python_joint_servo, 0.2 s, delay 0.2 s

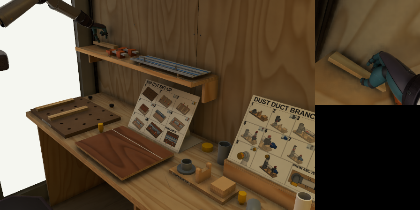R joints 1 62 28 57 97 -24 -113, 836 139 436, 30 -1 -95, 95 0 30, 29, tips 15 16 125, 15 77 125, 6 43 74, -10 40 66, -21 39 60. Torso joints 964. Base. Camera -320 -1731 811, 62 70 -37, 75 -66 -1
arm.servo_j([0.026, 1.089, 0.492, 0.994, 1.698, -0.421, -1.967])
arm.gripper.move(0.029)
arm.move_thumb(0.015, 0.016, 0.125)
arm.move_index(0.015, 0.077, 0.125)
arm.move_middle(0.006, 0.043, 0.074)
arm.move_ring(-0.010, 0.040, 0.066)
arm.move_little(-0.021, 0.039, 0.060)
torso.move(0.964)
base.move(0.000, 0.000, 0.000)

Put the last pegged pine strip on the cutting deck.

arm.servo_j([0.020, 1.142, 0.475, 0.948, 1.678, -0.400, -1.946])
arm.move_middle(0.006, 0.043, 0.075)
arm.move_ring(-0.011, 0.040, 0.066)
arm.move_little(-0.021, 0.038, 0.060)
